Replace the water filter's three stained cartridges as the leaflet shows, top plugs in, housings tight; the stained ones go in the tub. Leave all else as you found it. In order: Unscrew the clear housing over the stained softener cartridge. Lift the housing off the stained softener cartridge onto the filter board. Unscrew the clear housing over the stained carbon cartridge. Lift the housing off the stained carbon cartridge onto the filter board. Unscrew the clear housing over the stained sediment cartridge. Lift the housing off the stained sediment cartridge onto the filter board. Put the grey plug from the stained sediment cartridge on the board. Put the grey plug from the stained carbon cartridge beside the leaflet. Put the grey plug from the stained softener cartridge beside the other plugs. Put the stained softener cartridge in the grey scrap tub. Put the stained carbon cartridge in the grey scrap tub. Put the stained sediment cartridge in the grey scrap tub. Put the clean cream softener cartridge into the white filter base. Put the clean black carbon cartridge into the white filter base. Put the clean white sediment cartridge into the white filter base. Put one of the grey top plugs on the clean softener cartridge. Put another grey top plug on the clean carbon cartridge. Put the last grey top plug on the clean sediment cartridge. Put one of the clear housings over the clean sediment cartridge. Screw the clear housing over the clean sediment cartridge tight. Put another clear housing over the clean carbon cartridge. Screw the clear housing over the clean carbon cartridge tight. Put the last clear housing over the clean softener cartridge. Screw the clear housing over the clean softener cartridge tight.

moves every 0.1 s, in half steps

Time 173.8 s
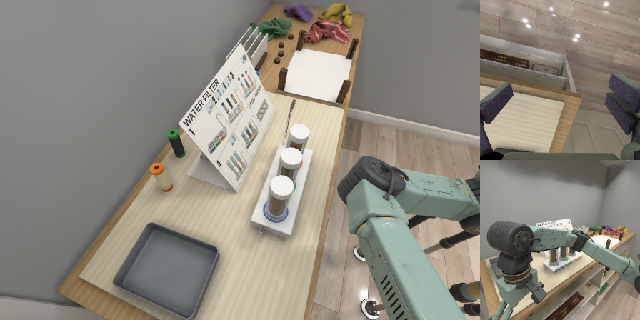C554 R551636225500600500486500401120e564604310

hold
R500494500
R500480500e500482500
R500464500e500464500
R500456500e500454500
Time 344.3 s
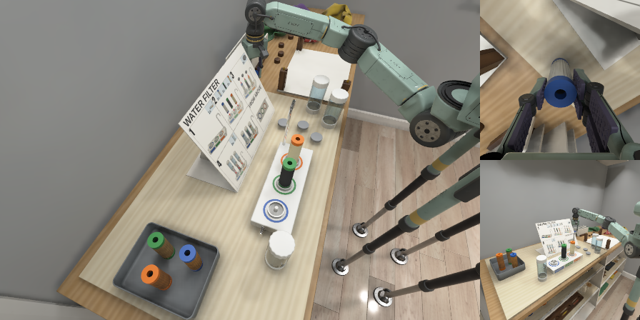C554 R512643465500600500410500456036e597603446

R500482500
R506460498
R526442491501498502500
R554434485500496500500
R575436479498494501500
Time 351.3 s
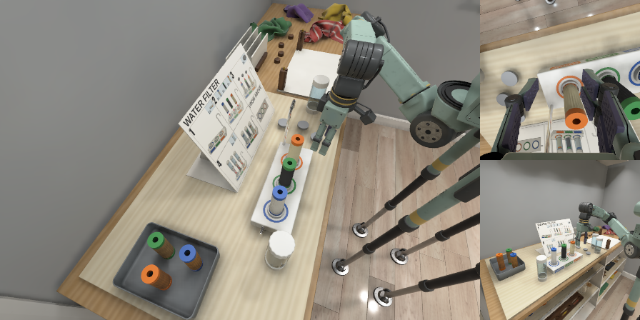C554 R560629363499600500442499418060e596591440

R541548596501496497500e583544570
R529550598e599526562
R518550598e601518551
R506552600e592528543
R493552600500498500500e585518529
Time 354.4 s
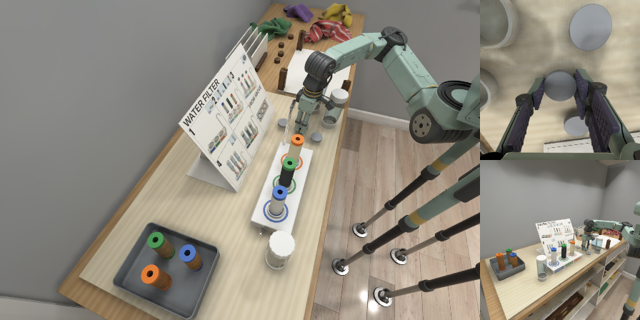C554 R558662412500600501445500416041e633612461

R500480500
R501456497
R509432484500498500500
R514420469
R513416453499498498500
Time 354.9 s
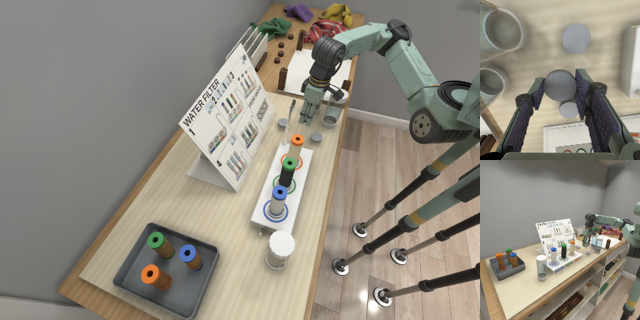C554 R560647407499600501446500416041e633605460

R509416442499496498500
R495426434
R483430428500496500500
R473436425
R466440423498496501500
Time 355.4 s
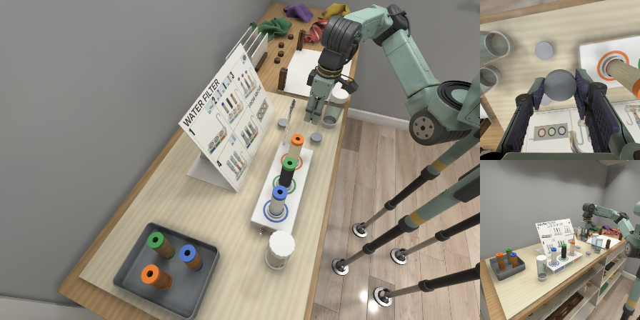C554 R557627389500600501448501414041e620591452

R459446421498496501500
R453454421e431452444
R448468421500498500500e432458440
R445480424e423486445
R451496441499498503500e428516458
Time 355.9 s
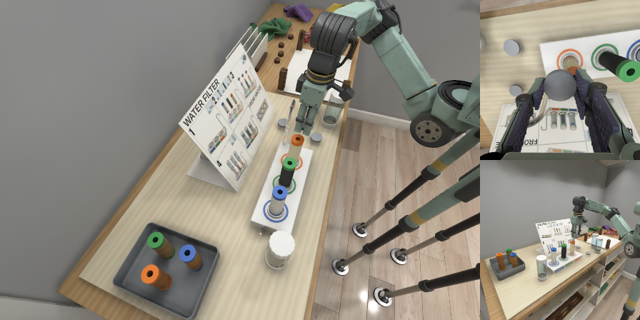C554 R544618368500600501451501413041e600581437

R464504464499498503500e451520475
R481506483
hold
hold
R500500500
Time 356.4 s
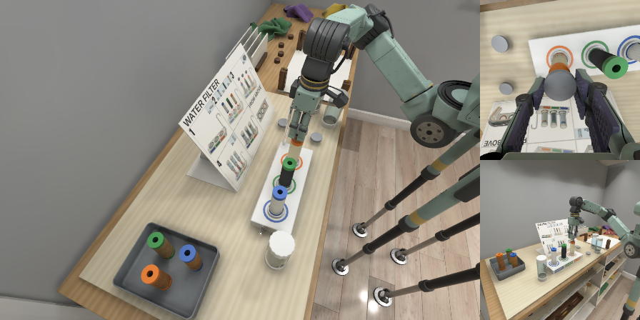C554 R540619365499600500451500413041e593584434

R500502500
R500514500
R501526502
R501532502
R501532502
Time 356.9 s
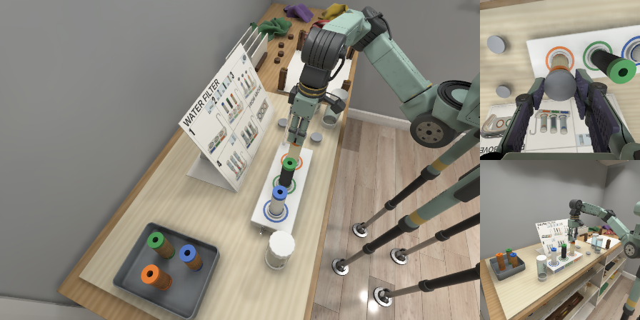C554 R540624365499600500451500413041e593586435

R500524500
R500516500
R500508500
hold
hold
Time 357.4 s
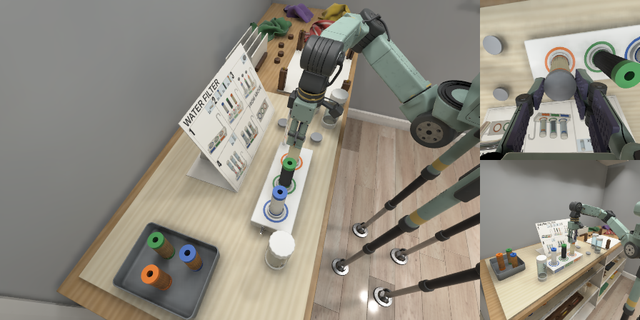C554 R540627365499600500451500413041e593587436

R500502500500500500518
hold
hold
hold
hold
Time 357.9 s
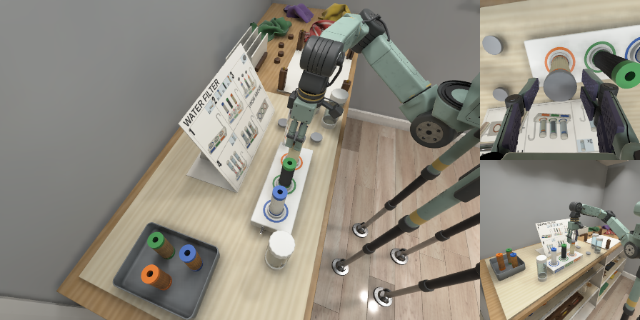C554 R540627365499600500451500413060e593588436

hold
R500486500
R500462500
R510448509500498500500
R525450527
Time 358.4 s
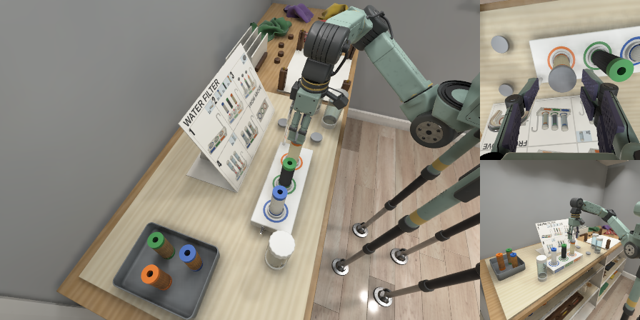C554 R542620367499600500452500412060e594585435

R540468552500496500500
R554488574499492498500
R556514584501490497500
R550536591501490497500e577540561
R541552590502490499500e591526552
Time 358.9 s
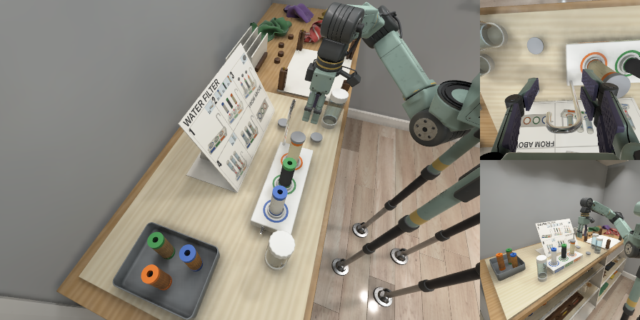C554 R555621387499600500458500409060e610591448

R534562588502490499500e593524545
R526566584499490498500e589518534
R516570581499490498500e574528529
R500574577502490499500e549542525
R474576569502490499500e526522512
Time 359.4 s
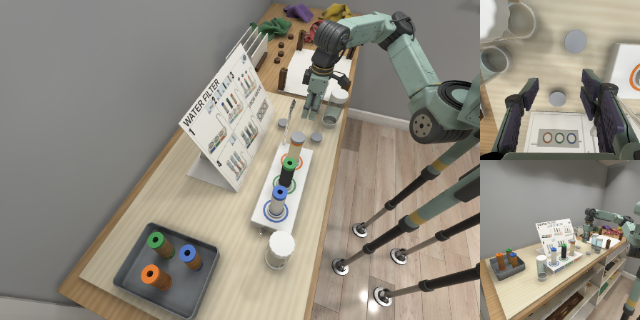C554 R558640409500600500467500405060e631599458

R444568552500492500500e490510501
R421560535500492500500e454518497
R420546514
R431532503503496501500
R455514499
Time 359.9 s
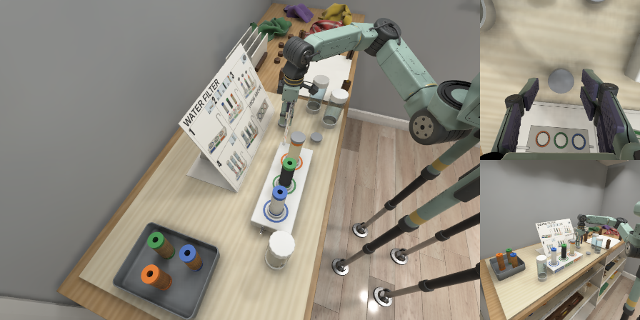C554 R541653415501600500473500404060e621603457

R480504499
hold
hold
hold
R500518500
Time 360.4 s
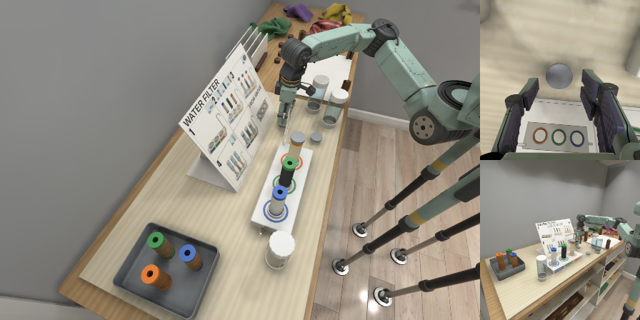C554 R539654415500600500473500404060e619603456

R502536499
R503542501
R501534502
R500520500
R500506500
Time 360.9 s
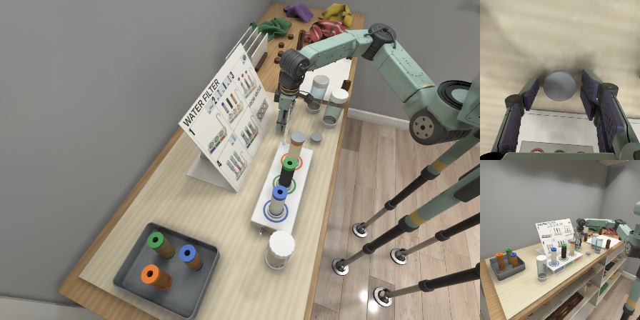C554 R540662415500600500473500404060e619607457

hold
R500500500498500501474
hold
hold
hold
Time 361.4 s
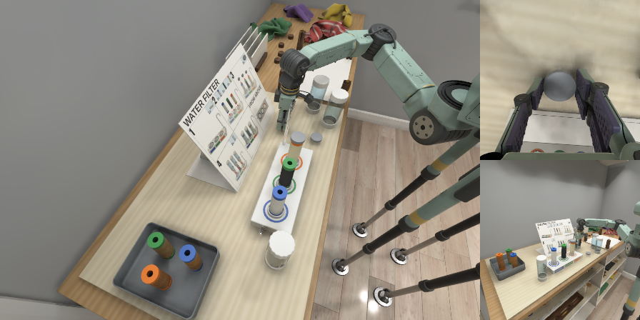C554 R540662415500600500473500404042e620608457

hold
hold
hold
hold
hold
hold
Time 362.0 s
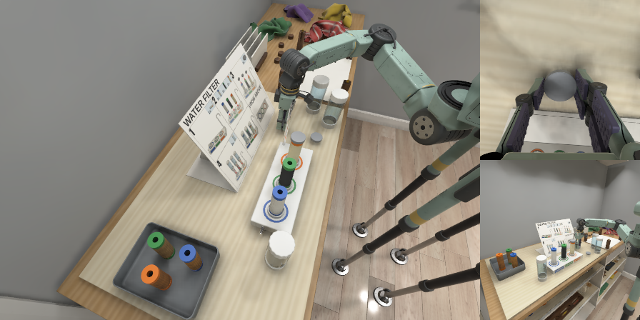C554 R540662415500600500473500404041e620608457

R500482500
R498462501
R488444508
R475432513
R464424511502502499500
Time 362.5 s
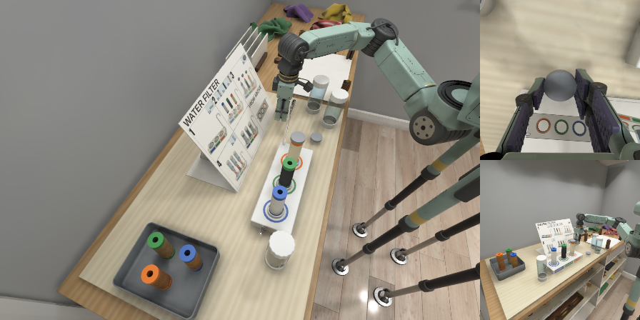C554 R536649417500600499473499404041e618603456

R459426498
R458428471500504500500
R459436445
R458442426501504502500
R461450416
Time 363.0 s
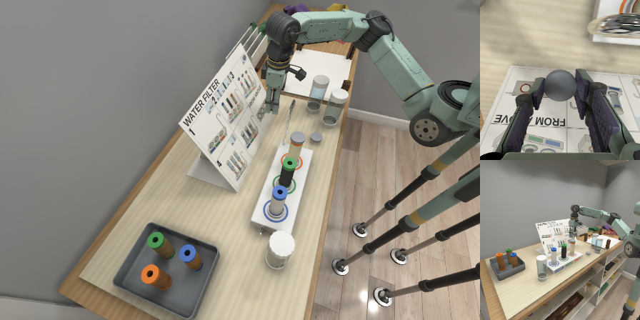C554 R525631405500600500469500405041e605593447

R467454408500504500500
R473460406500504500500
R481466400500504500500
R491470399
R502476399501504502500
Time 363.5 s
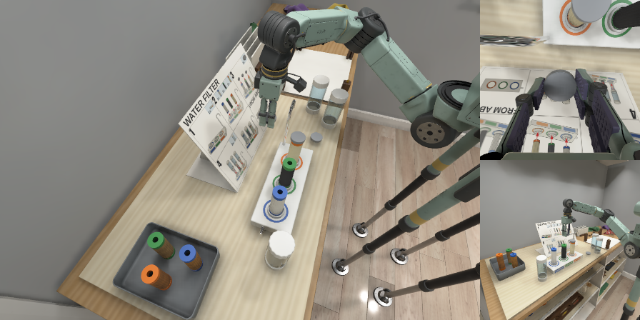C554 R520621379500600501467501406041e590585432

R512482398e475474454
R521486399498504501500e468490458
R528490401e464506464
R534494401e468502463
R539498407500502500500
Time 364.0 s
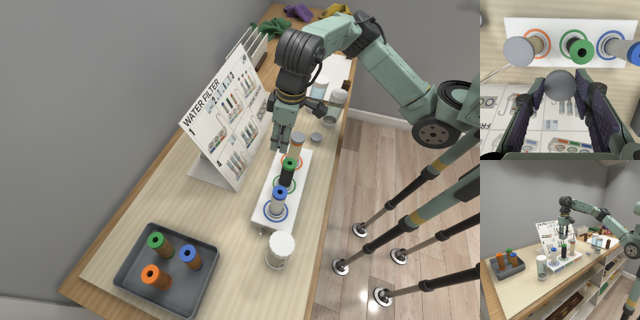C554 R527619352499600501464500407041e582583421

R536500428
R525502451
R513500476
hold
R500500500
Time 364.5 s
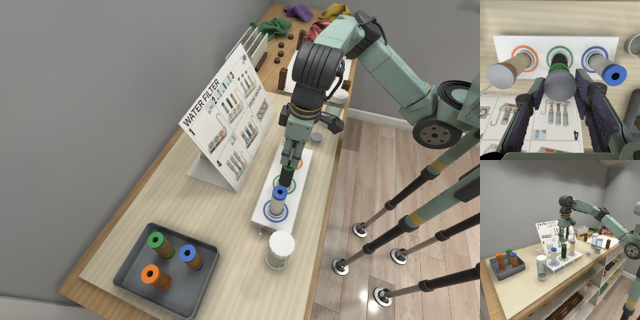C554 R532619343499600501463500407041e580581416

hold
hold
hold
R500514500
R501528502
R499534503
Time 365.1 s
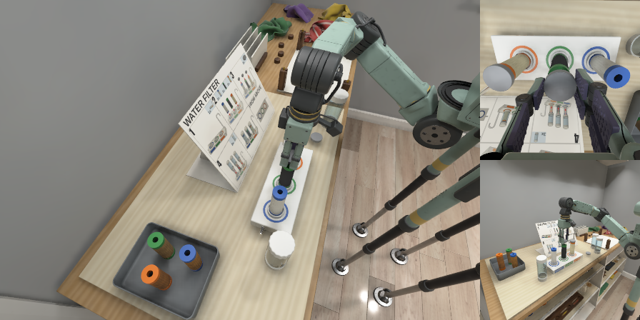C554 R531622343499600501463500407041e579582416

R500532500
R500524500
R500516500
R500508500
hold
